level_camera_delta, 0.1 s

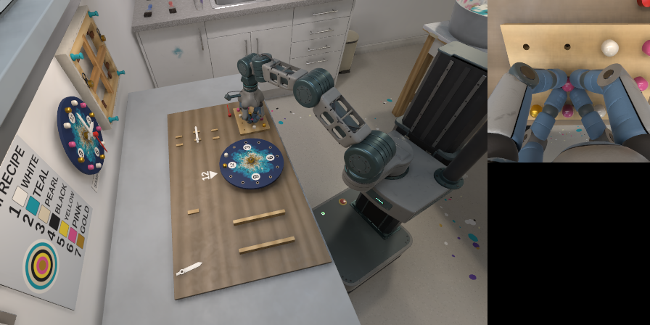R -12 797 906, 0 100 1, 55 0 84, 12, tips 0 -16 158, 15 0 158, 0 15 158, -17 0 158. Base. Camera 839, -5 77 63, 100 6 0

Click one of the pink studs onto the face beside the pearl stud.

R500502498500500499488t500504497i493500496m500493496r507500496 B500500500
